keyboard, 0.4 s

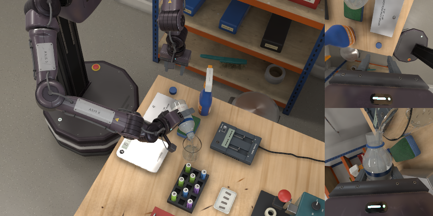R 113 1520 869, 69 42 58, -47 88 -7, 58. L 69 1488 1057, -1 100 0, -96 0 29, 50. Camera 1643, 1 86 51, 100 -1 0

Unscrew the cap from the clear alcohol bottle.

R> r2 i1 x5
